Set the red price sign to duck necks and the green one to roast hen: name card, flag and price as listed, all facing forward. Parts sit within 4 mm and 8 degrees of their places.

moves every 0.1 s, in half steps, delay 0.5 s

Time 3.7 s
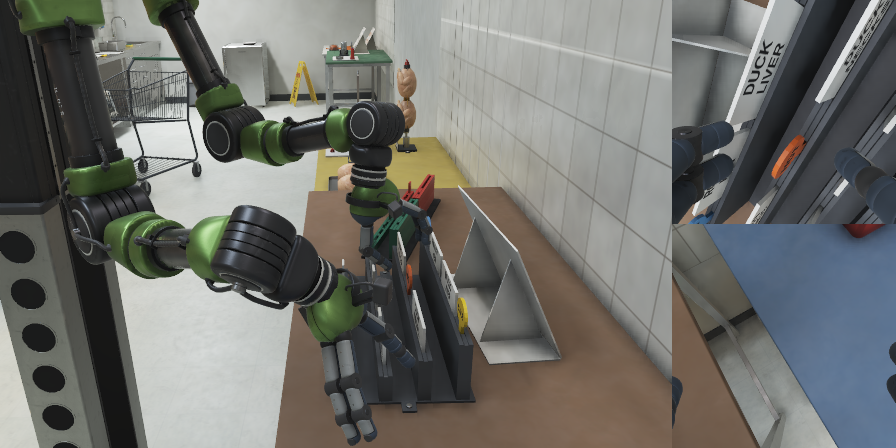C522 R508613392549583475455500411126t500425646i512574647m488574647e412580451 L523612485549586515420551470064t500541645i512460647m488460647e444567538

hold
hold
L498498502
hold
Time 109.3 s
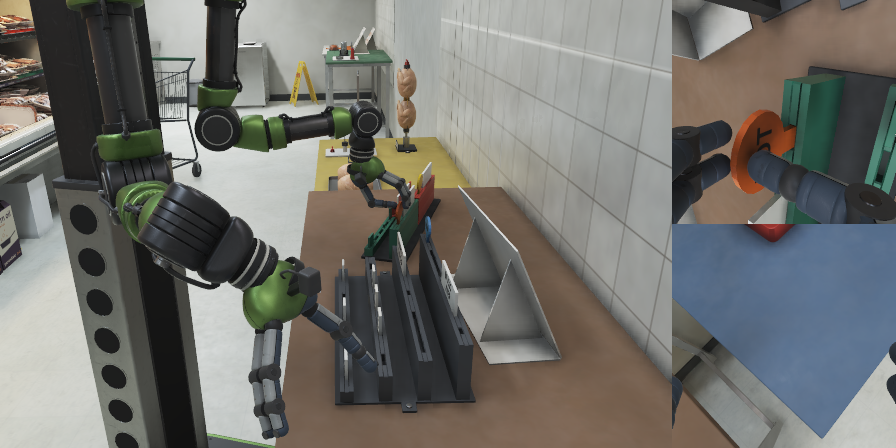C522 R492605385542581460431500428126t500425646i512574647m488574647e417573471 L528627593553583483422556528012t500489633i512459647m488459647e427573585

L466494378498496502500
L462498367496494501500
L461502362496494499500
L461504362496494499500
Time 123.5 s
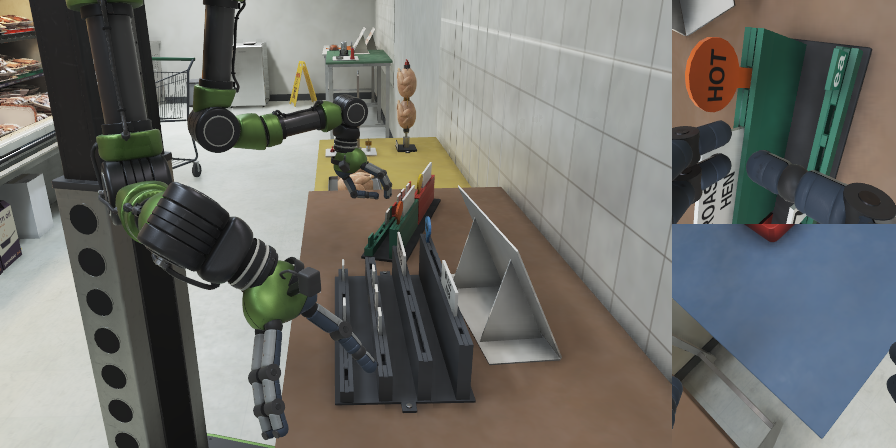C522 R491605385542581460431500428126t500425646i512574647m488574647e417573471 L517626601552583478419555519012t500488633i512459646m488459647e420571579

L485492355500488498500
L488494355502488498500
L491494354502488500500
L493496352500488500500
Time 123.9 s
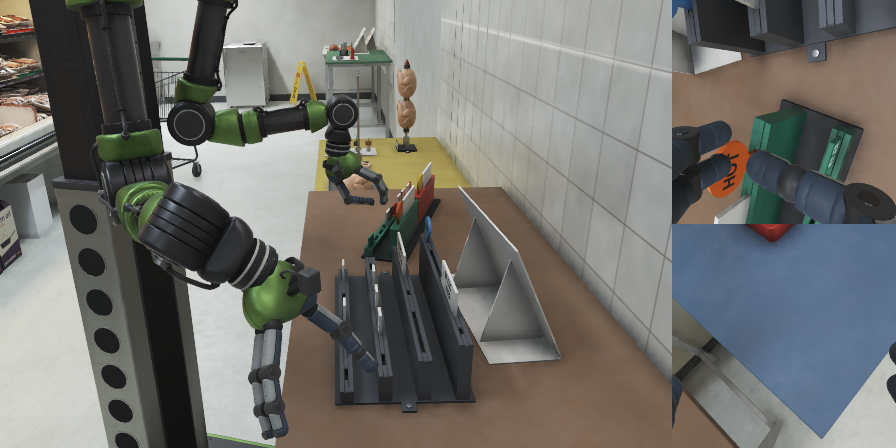C522 R491605385542581460431500428126t500425646i512574647m488574647e417573471 L513623579553583484418555515012t500488633i512459646m488459647e411569590

L494498350500488500500
L493500352500490500500
L493500352502490500500
L493502352502492500500
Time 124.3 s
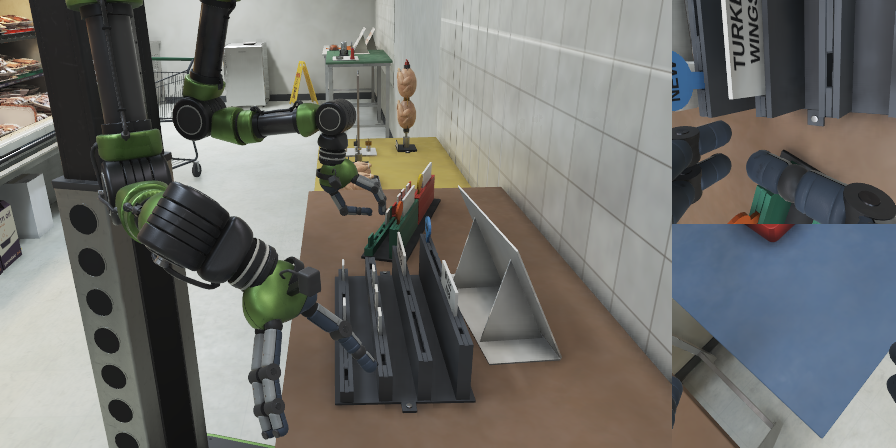C522 R491605385542581460431500428126t500425646i512574647m488574647e417573471 L511622557554583489417555511012t500488633i512459646m488459647e420570600

L493502352502492500500
L493506354500492500500
L492508356500492500500
L492514358500494500500
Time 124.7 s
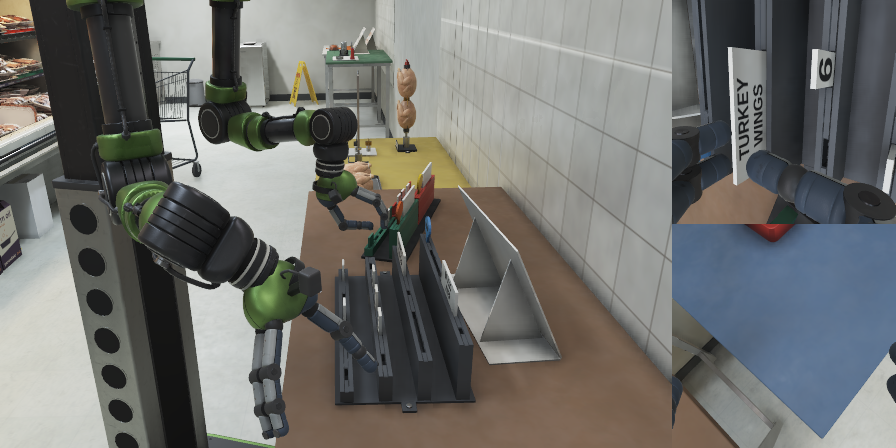C522 R492605385542581460431500428126t500425646i512574647m488574647e417573471 L510621534555583493417556506012t500488633i512459646m488459647e435573595

L490522360500494500500
L490532368
L491542395500496500500
L492546425
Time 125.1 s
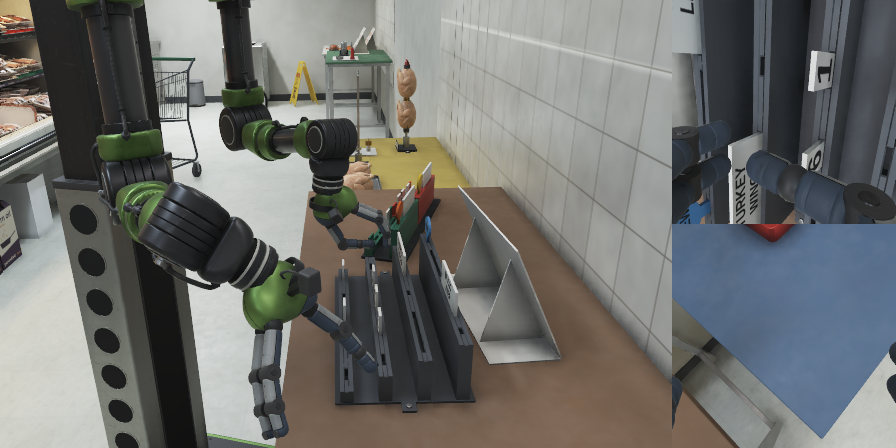C522 R492606385542581460431500428126t500425646i512574647m488574647e417573471 L510622510556583498417556502012t500488633i512459646m488459647e447574581

L495536460
L495522483
hold
hold
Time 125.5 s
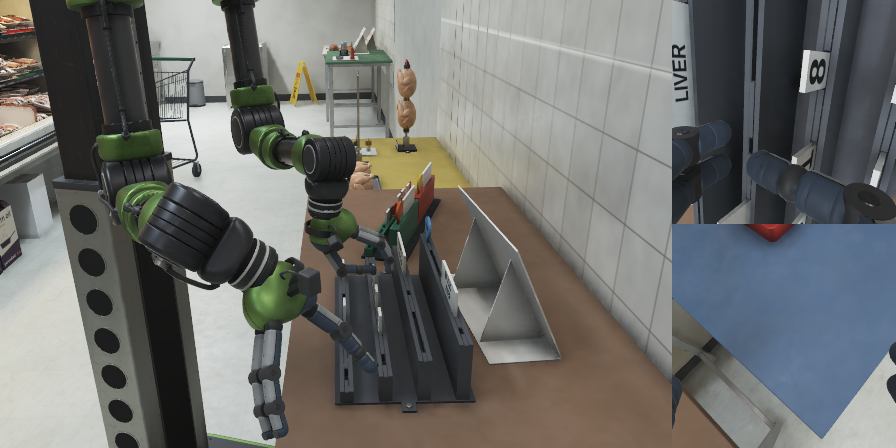C522 R491606385542582460431500428126t500425646i512574647m488574647e417573471 L509626488556583500417556500012t500488633i512459646m488459647e454570563

hold
L500498500
hold
hold
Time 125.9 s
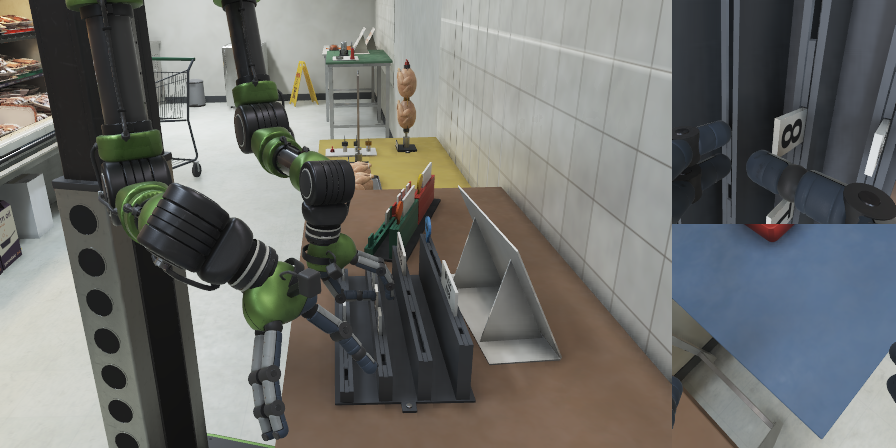C522 R491606385542582460431500428126t500425646i512574647m488574647e417573471 L508632481556583501417556500012t500488633i512459646m488459647e456569559

L500514502
L499528504
L499542504
L499546504
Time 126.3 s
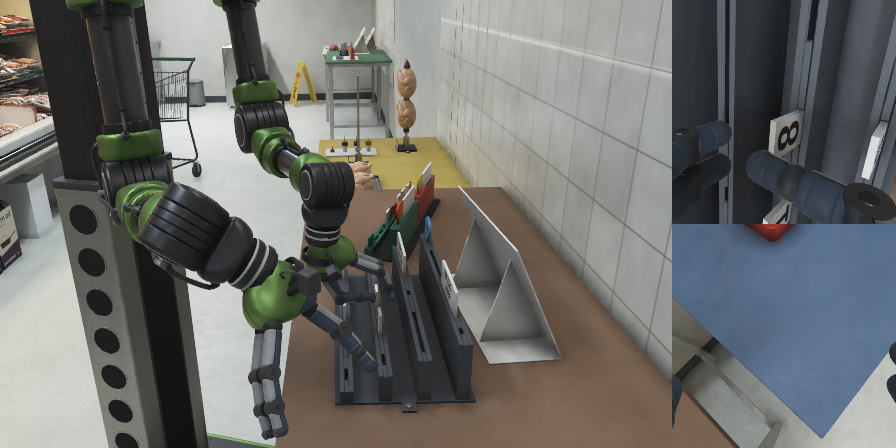C522 R491605385542581460431500428126t500425646i512574647m488574647e417573471 L508632480556583501417556499012t500488633i512459646m488459647e456569558

L504542503
L506534503
L506522503
hold
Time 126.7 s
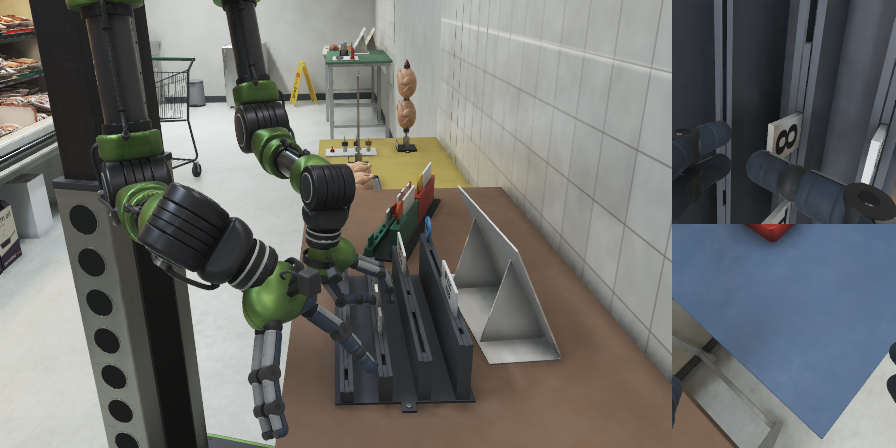C522 R491605385542581460431500428126t500425646i512574647m488574647e417573471 L508635480556583501417556499012t500488633i512459646m488459647e456568558

hold
hold
hold
Li500507500m500508500
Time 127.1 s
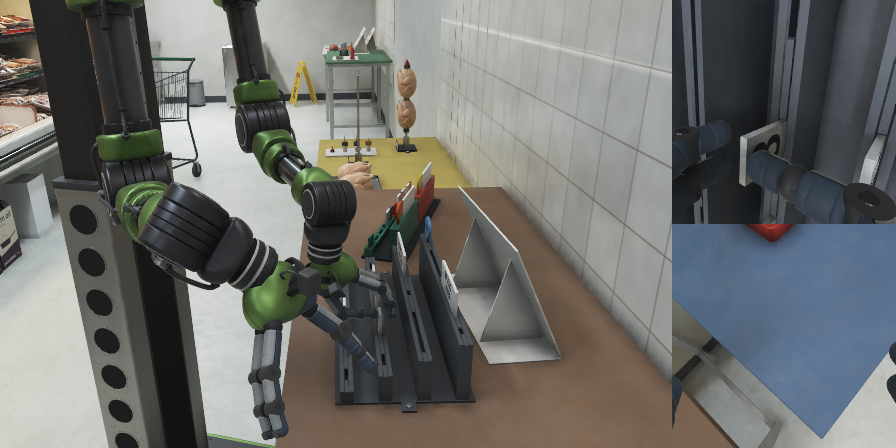C522 R491606385542581460431500428126t500425646i512574647m488574647e417573471 L509641480556583501417556499012t500488633i512459646m488459647e457568557

Li500504502m500504502
Li500504502m500504502
Li500504502m500504502
Li500505501m500505501
Li500506501m500506501
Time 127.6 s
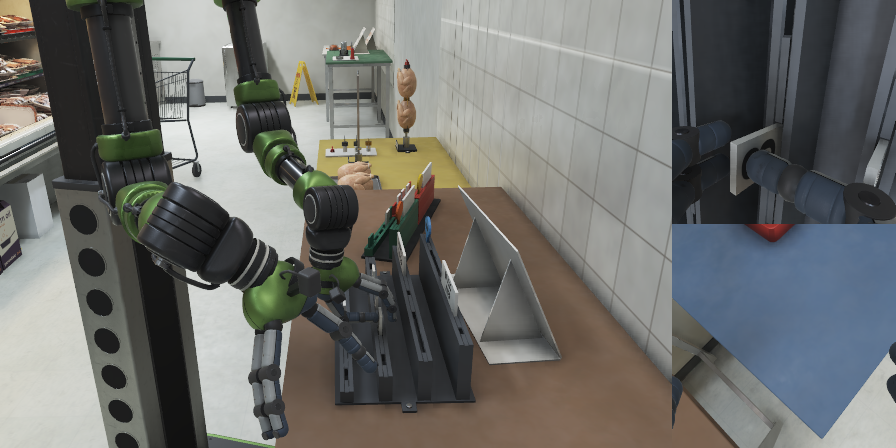C522 R491605385542581460431500428126t500425646i512574647m488574647e417573471 L509642481556583501417556499012t500488633i512459646m488459647e457568557

Li500506500m500507500
Li500507500m500507500
Li500507500m500508499
Li500507500m500507499
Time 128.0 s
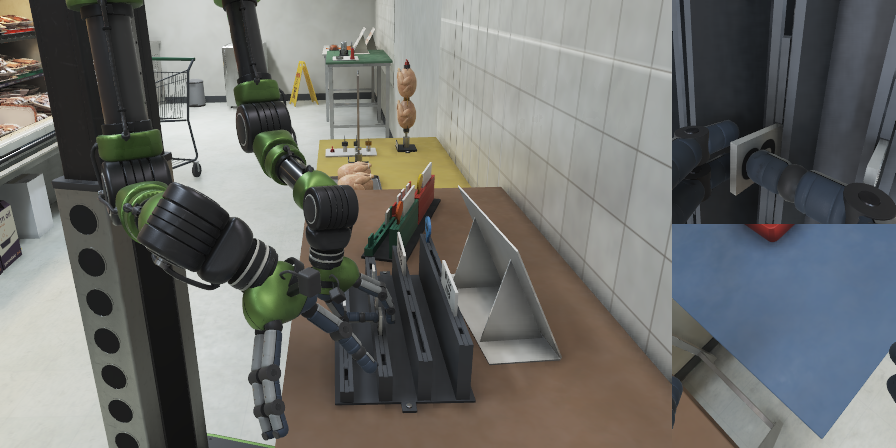C522 R491606385542581460431500428126t500425646i512574647m488574647e417573471 L509642480556583501417556499006t500488633i512465649m488465649e457568557

Lt500501500i500507499m500507499
Li500507499m500507499
Li500507499
hold
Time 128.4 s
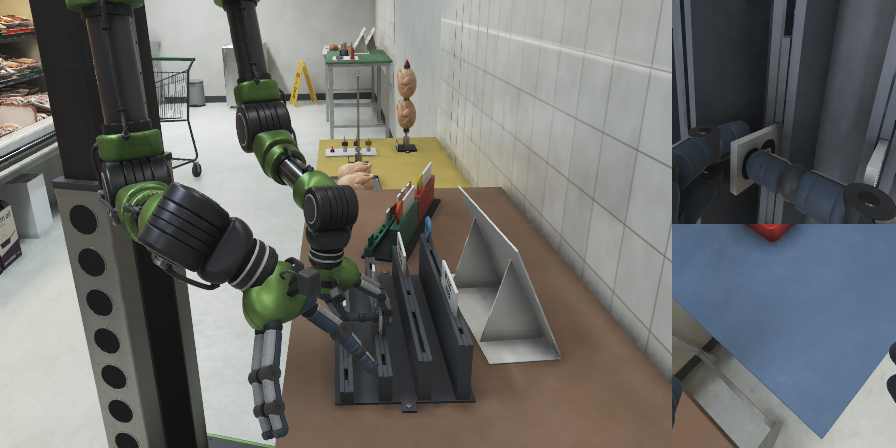C522 R491606385542581460431500428126t500425646i512574647m488574647e417573471 L509642481556583501417556499000t500488633i512472649m488473649e457568557

L498488502t500498499i500505499
L498470502
L500442510t500496499
L501414529498502498500
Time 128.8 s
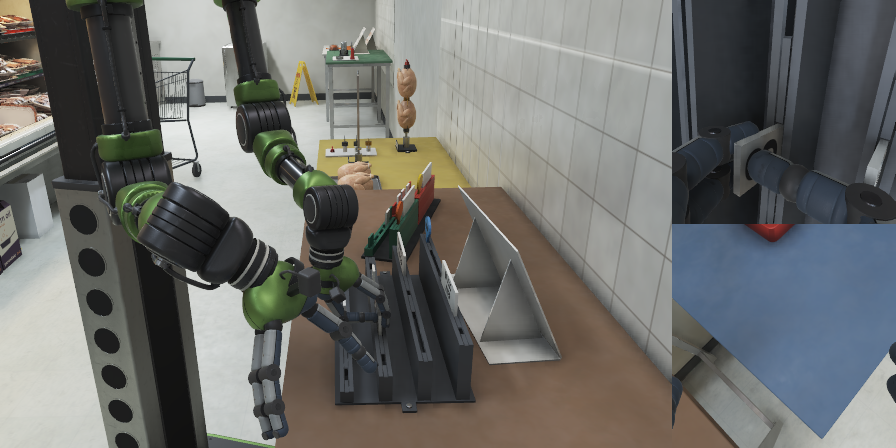C522 R491605385542581460431500428126t500425646i512574647m488574647e417573471 L509642480556583501417556499000t500489633i512476649m488477649e457568557

L503404560499504496500
L505410593499506496500t500499499
L506430621501506496500t500499498
L508450640500508498500t500499497
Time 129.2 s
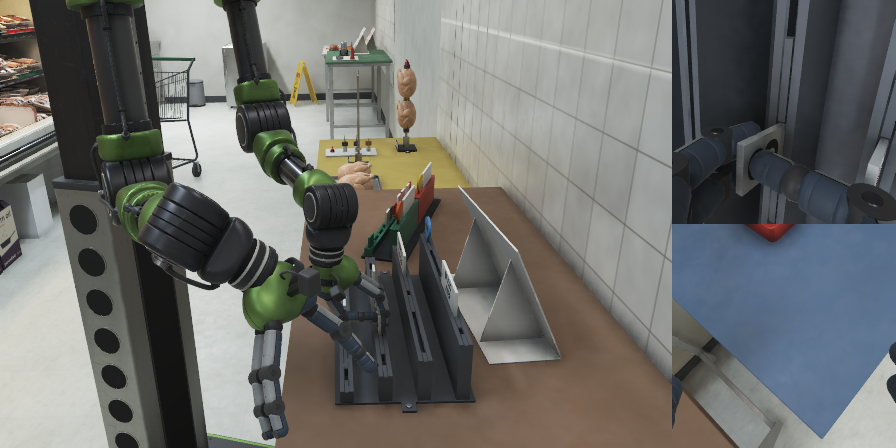C522 R492606385542582460431500428126t500425646i512574647m488574647e417573471 L509640480556583501417556499000t500490633i512477649m488477649e456568558

L508466650502508498500t500498496
L508480654502510498500t500496496
L508490654502510498500t500495497
L506496654500510498500
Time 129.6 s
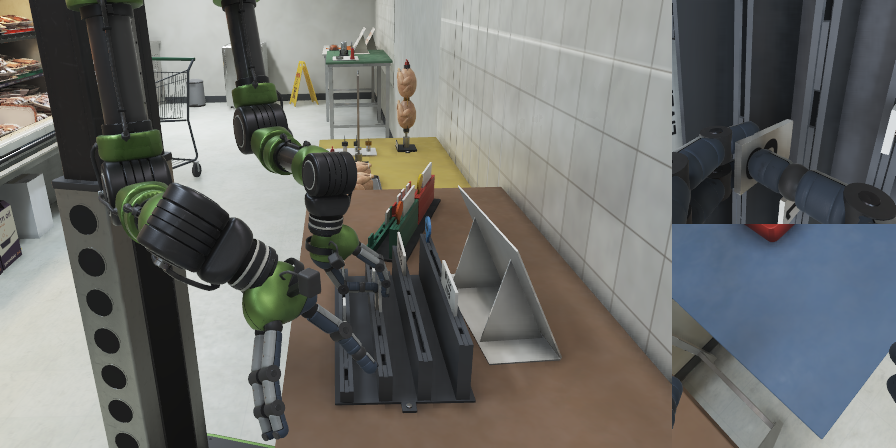C522 R491606385542581460431500428126t500425646i512574647m488574647e417573471 L510626489557582498418557501000t500489634i512476649m488476649e452572569

L506502654500510498500
L505506656500512498500
L506510654502512500500
L506512654502512500500
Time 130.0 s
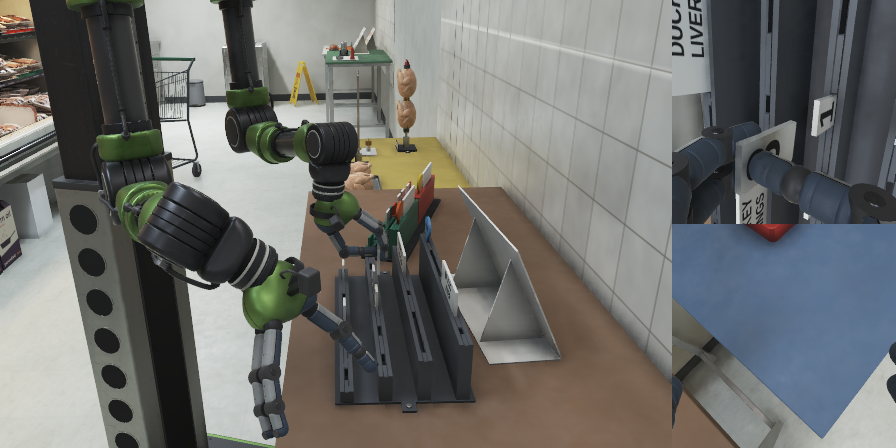C522 R492605385542581460431500428126t500425646i512574647m488574647e417573471 L511621512557582496418557505000t500489632i512477649m488477649e443574586

L508514652502510500500
L508516652502510500500
L510518652502510500500
L510520652502512500500
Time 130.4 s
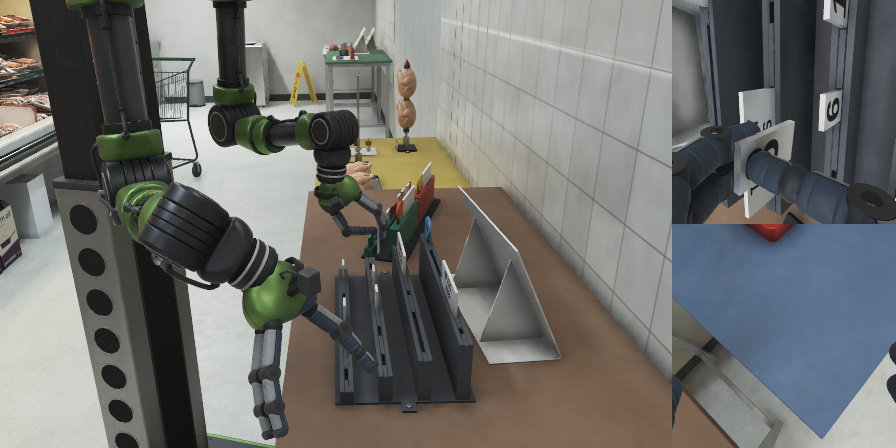C522 R491605385542581460431500428126t500425646i512574647m488574647e417573471 L512621536557582492419558510000t500488632i512477649m488477649e430572598

L512522653502512498500
L512524653502510500500
L514528651502510500500
L518532652502508500500
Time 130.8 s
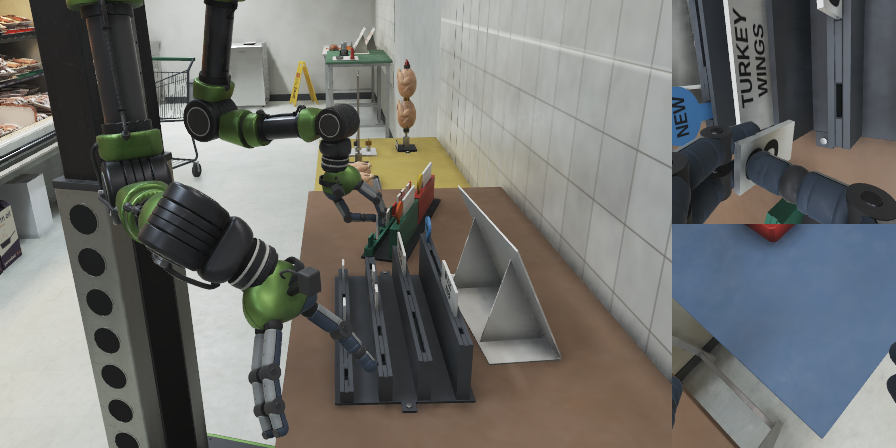C522 R492605385542581460431500428126t500425646i512574647m488574647e417573471 L514623560556582488419557516000t500488632i512477649m488477649e416570597

L519540648502508500500
L519548646502508500500
L519556628502508500500
L514562598
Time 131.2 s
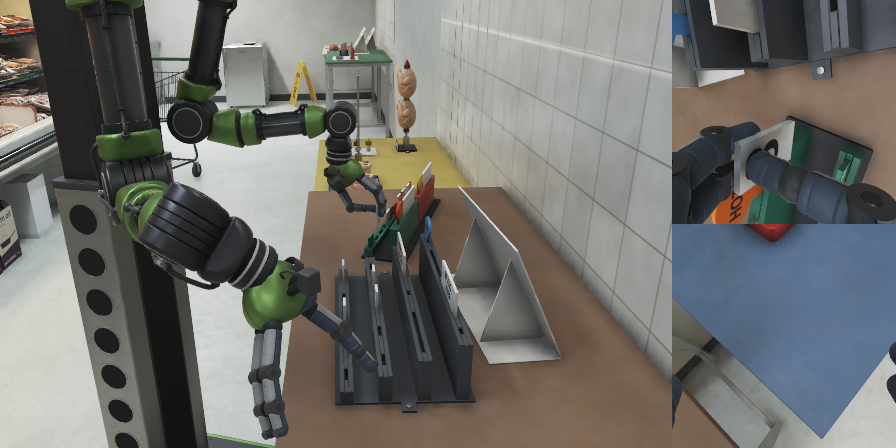C522 R491605385542581460431500428126t500425646i512574647m488574647e417573471 L515627584554582484420557521000t500488632i512477649m488477649e413569585

L510554565
L506536536
L501518516502500500500
hold
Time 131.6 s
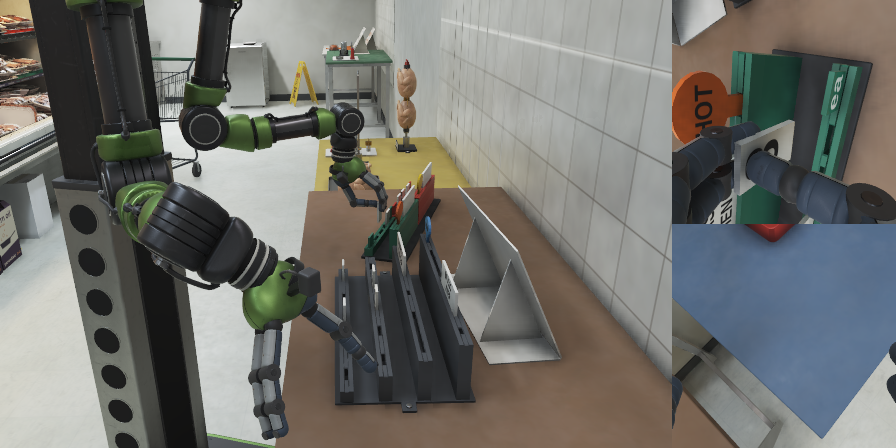C522 R492605385542581460431500428126t500425646i512574647m488574647e417573471 L518633606554582482421557525000t500488632i512477649m488477649e424572579

hold
hold
L500508500500500498500
L498518500501500496500
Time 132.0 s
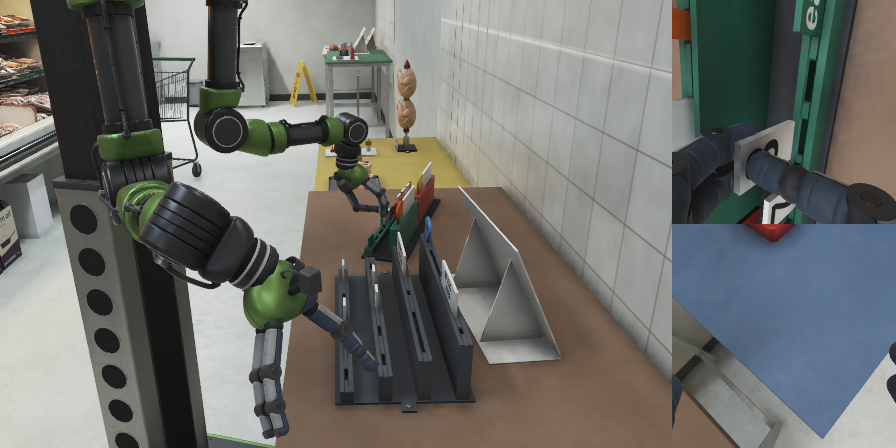C522 R492605385542581460431500428126t500425646i512574647m488574647e417573471 L520641617553583481422556527000t500488632i512477649m488477649e430573580

L498526500
L496528499501500496500
L498528502
L498528502
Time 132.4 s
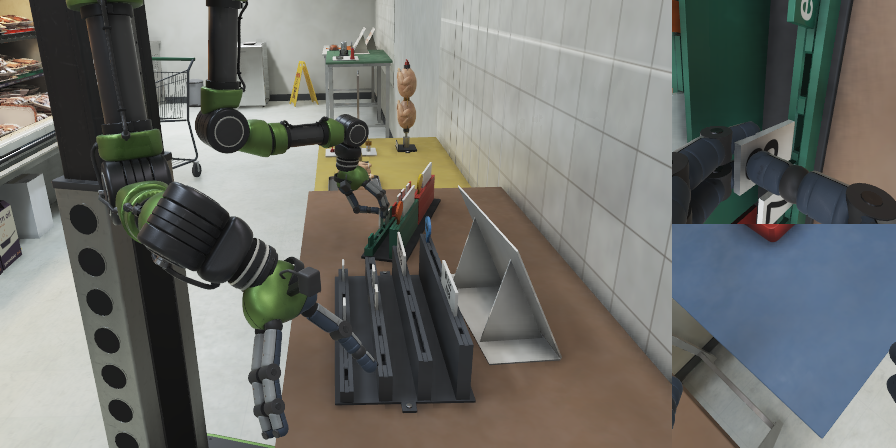C522 R491605385542581460431500428126t500425646i512574647m488574647e417573471 L520642617553583481422556527000t500488632i512477649m488477649e430573580

L500520502
L500512502
hold
Lt500500502
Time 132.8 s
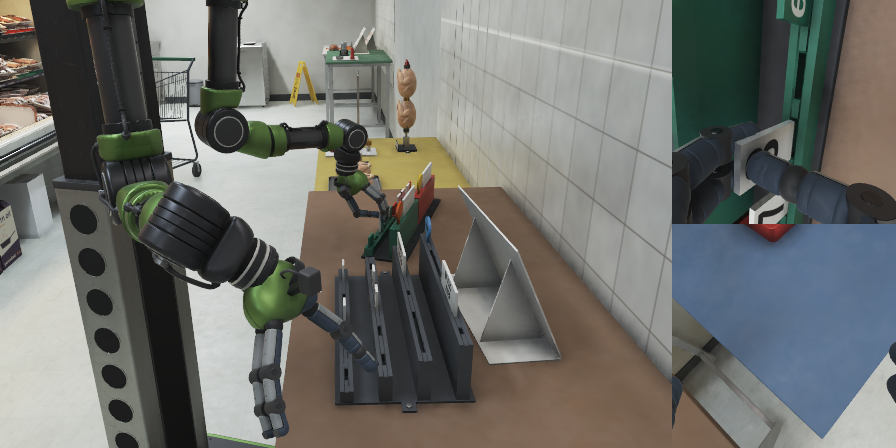C522 R492605385542581460431500428126t500425646i512574647m488574647e417573471 L520646617554582482423557527000t500488632i512477649m488477649e430573580

Lt500501503
hold
Lt500500503i500492501m500492501
Lt500499501i500491501m500491501
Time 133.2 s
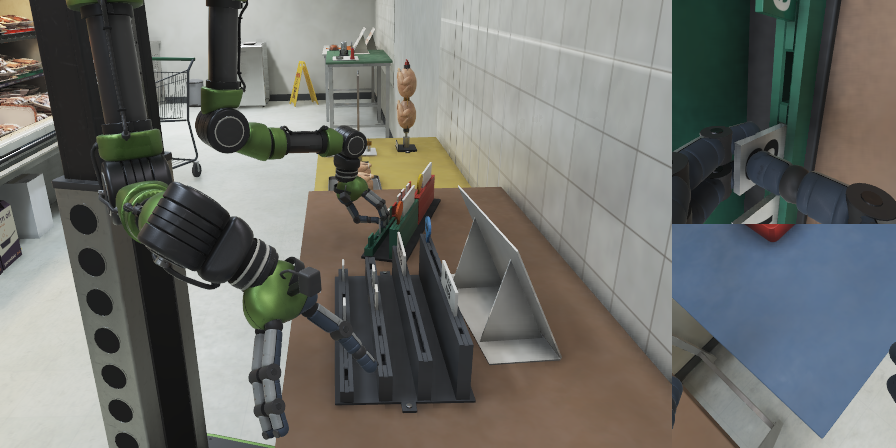C522 R492605385542581460431500428126t500425646i512574647m488574647e417573471 L520649617555582482423558528000t500488632i512476649m488477649e430573580

Lt500497498i500490501m500490501
Lt500498497i500492500m500492500
Lt500499497i500493499m500493499
Lt500501497i500494499m500494499
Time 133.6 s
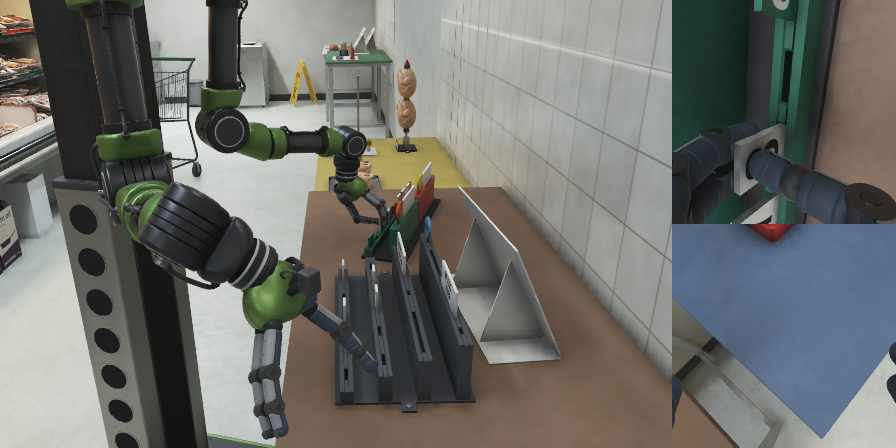C522 R491605385542581460431500428126t500425646i512574647m488574647e417573471 L520649617555582482423558528000t500490635i512476649m488476649e430573580

Lt500501499
Lt500501501i500498499m500498499
Li500497498m500497498
hold
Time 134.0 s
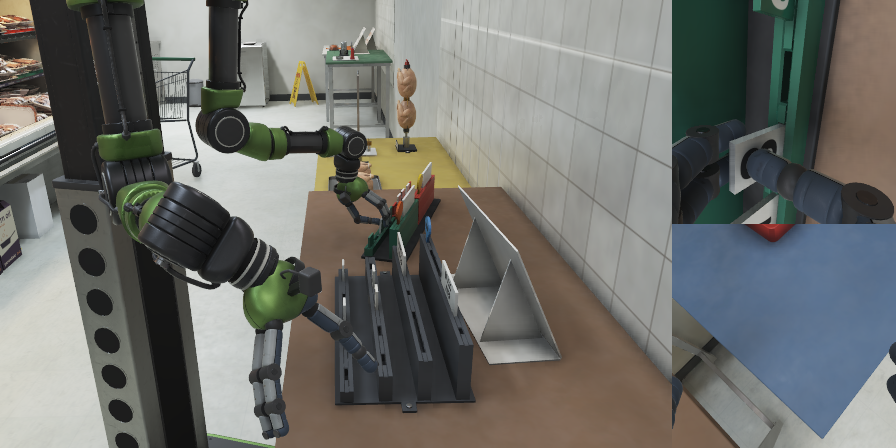C522 R492605385542581460431500428126t500425646i512574647m488574647e417573471 L520649617555582482423558528005t500487633i512465650m488465650e430573580

hold
Li500500499m500500499
Lm500500499
Li500500499
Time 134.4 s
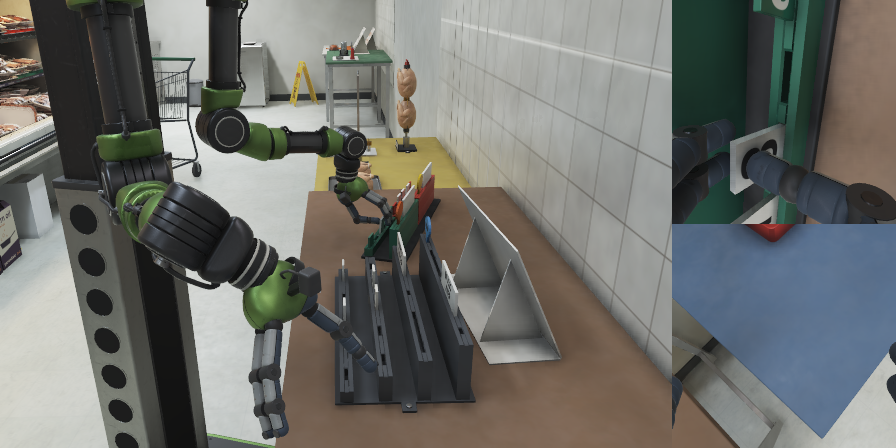C522 R492605385542581460431500428126t500425646i512574647m488574647e417573471 L520649617555582482423558528011t500488633i512461649m488461649e430573580

L498496502
L494480501
L491460502
L489438496500500502500
L486424485500498502500
L484416454499498504500
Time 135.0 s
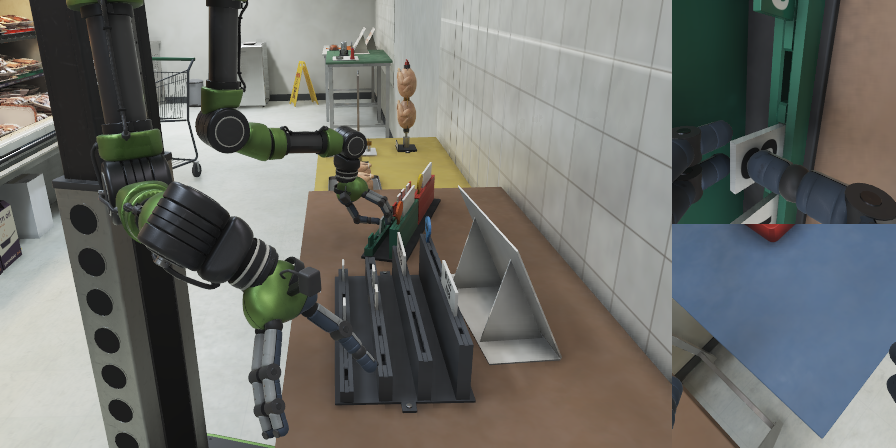C522 R492605385542581460431500428126t500425646i512574647m488574647e417573471 L520649617555582482423558528012t500488633i512459647m488459647e430573580

L480418421499496506500
L478428392499494506500
L475440375499492504500
L474454367499492504500
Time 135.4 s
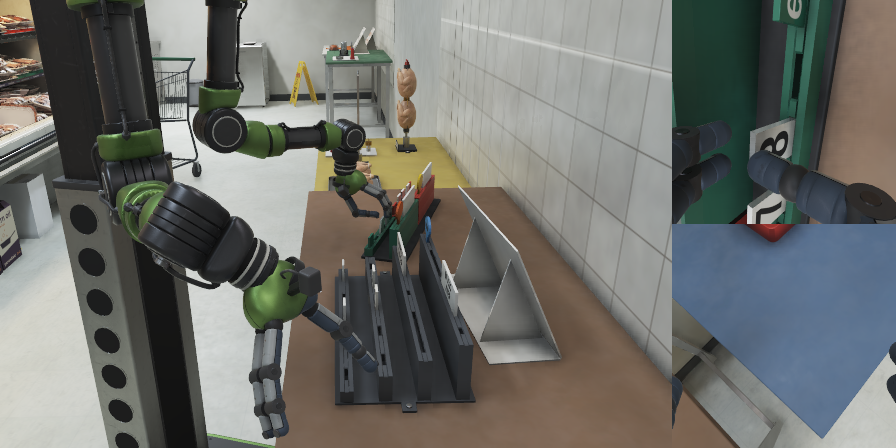C522 R492605385542581460431500428126t500425646i512574647m488574647e417573471 L519641616554582482423557527012t500488633i512459647m488459647e428572579

L473462363500492502500
L473472361498490502500
L472478358498490500500
L472484358498490500500
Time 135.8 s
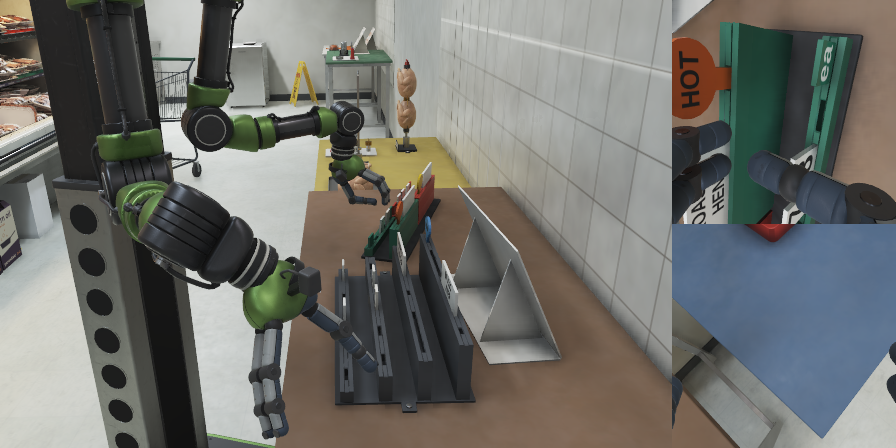C522 R492605385542581460431500428126t500425646i512574647m488574647e417573471 L516629602552584484420555525012t500488633i512459647m488459647e419571579

L472490356498490500500
L472494356498490500500
L470498354498488500500
L470502354498488500500
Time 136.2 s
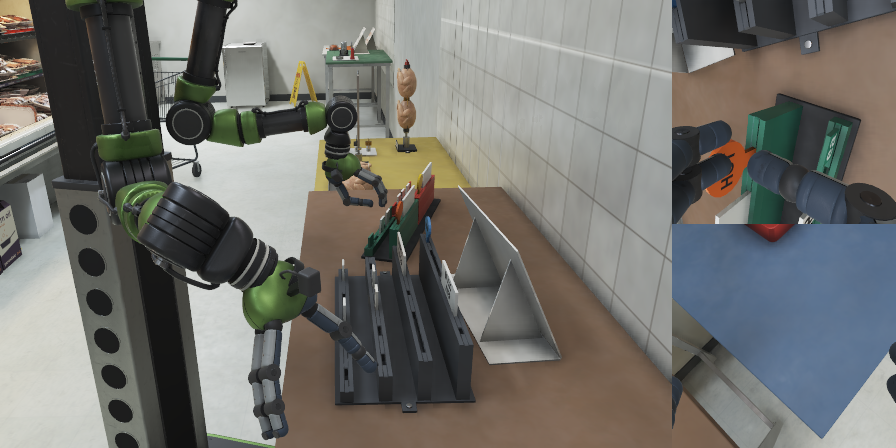C522 R491605385542581460431500428126t500425646i512574647m488574647e417573471 L512624580552584487418554521012t500488633i512459647m488459647e411569589

L470504354498488500500
L470508354498490500500
L470510354498490500500
L468512354498490500500
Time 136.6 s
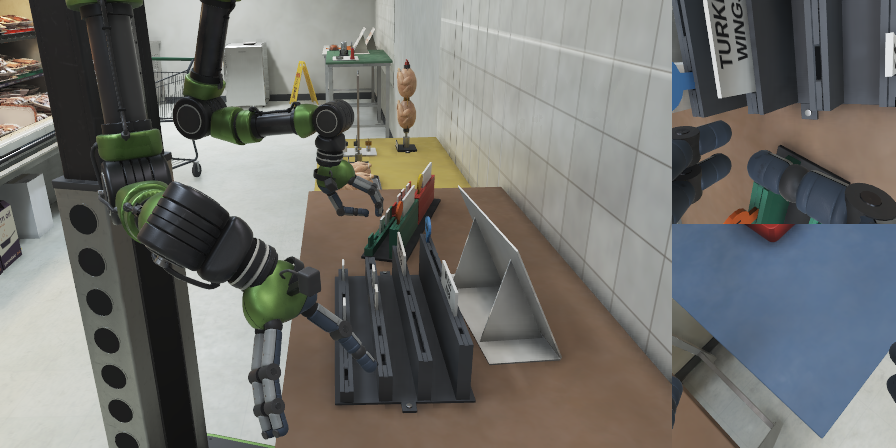C522 R491605385542581460431500428126t500425646i512574647m488574647e417573471 L508622557553584491417554516012t500488633i512459647m488459647e417570601

L468514354496490499500
L468516356498490500500
L468520358498490500500
L467524360498490500500
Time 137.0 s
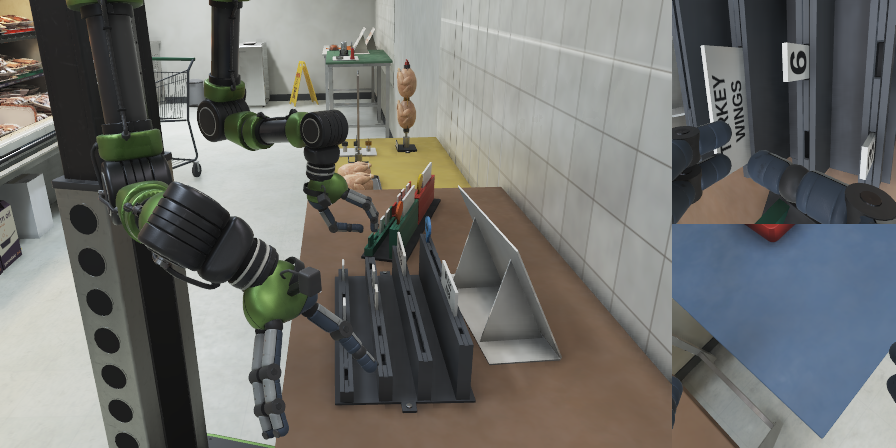C522 R492605385542581460431500428126t500425646i512574647m488574647e417573471 L504623535554584495417555511012t500488633i512459647m488459647e431572600

L465528361498490500500
L466536365498492500500
L467544374498494500500
L474554401498496500500
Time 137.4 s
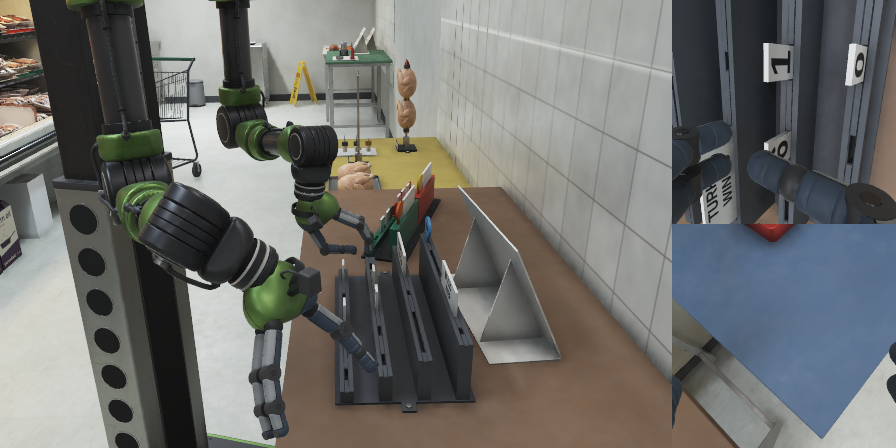C522 R491605385542581460431500428126t500425646i512574647m488574647e417573471 L500626512555583498417555505012t500488633i512459647m488459647e442574588

L480554431
L489542463498498502500
L493524484
hold
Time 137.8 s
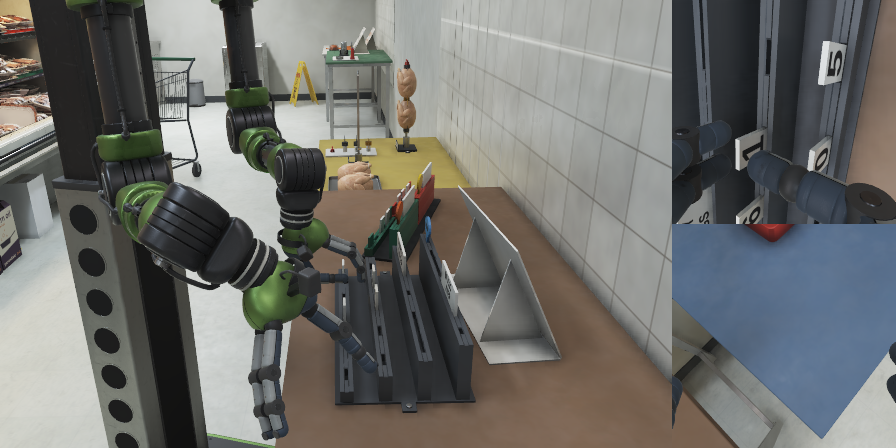C522 R491606385542582460431500428126t500425646i512574647m488574647e417573471 L495632490556583501417556501012t500488633i512459647m488459647e449572570

hold
hold
L500500502
hold
